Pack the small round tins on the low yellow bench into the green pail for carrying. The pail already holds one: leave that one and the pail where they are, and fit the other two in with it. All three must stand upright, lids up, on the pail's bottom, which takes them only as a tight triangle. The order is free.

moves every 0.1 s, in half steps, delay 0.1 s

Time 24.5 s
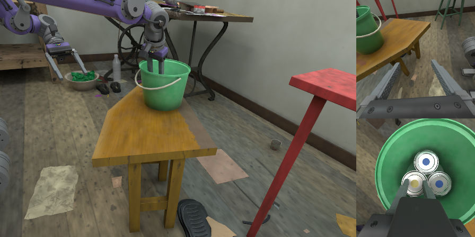C531 R487576448504593536590512458034e406500360 L410579442560557443428506430080e336469426

R501528506
R499526508
R498526510
R498528510
R500532510
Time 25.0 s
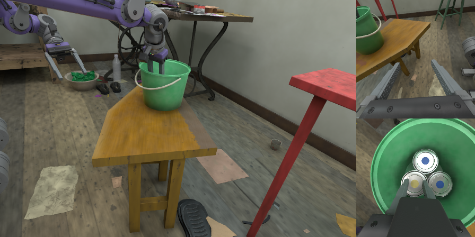C531 R488578448505593535590511458035e406501360 L410579442560557443428506430080e336469426

hold
R500534512
hold
hold
R496534509500500500500
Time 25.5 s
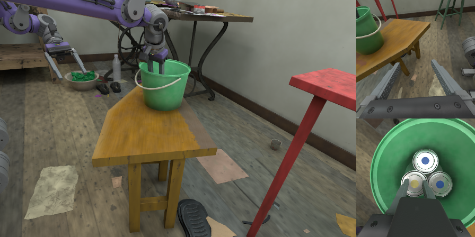C531 R488578448505594535590511458034e406502361 L410579442560557443428506430080e336469426

R494534509495500493500
R490534508490500488500
R488536508488498486500
R489536506488498488500
R491538504489498492500
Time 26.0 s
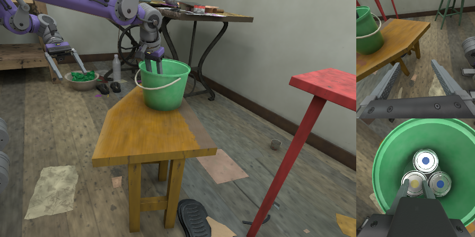C531 R487578448515594530590500457033e403496362 L410579442560557443428506430080e336469426

hold
hold
hold
R493540503492498501500
R493540503489498502500
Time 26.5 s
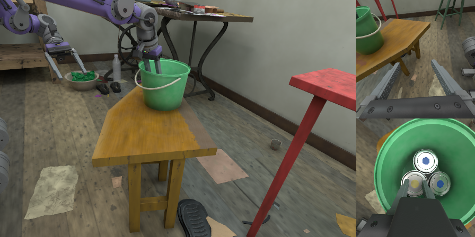C531 R486578448517595528590497457033e402496362 L410579442560557443428506430080e336469426

R493540503489498502500
R493540503489500502500
R493540503489500502500
hold
R495540503
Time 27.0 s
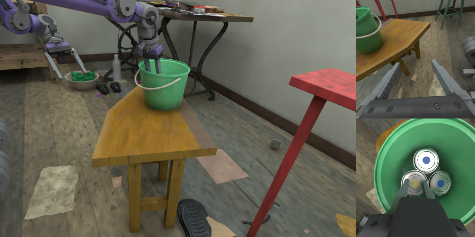C531 R486578448515596524590496457033e403499363 L410579442560557443428506430080e336469426

R495540503494498501500
hold
hold
R496540501494498499500
hold
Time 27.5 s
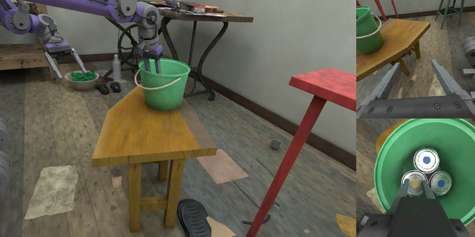C531 R486578448515596523590497457033e403500364 L410579442560557443428506430080e336469426

R496542501492498499500
hold
R496542501
R496542501492498499500
hold
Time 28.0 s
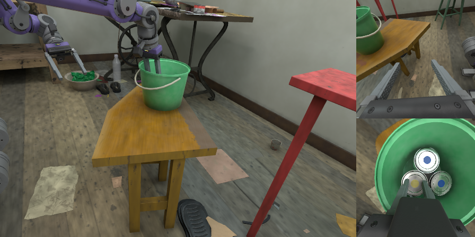C531 R486578448515596522590496457033e403501364 L410579442560557443428506430080e336469426

hold
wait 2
R498542500
R498542500496498497500
hold
R498542500
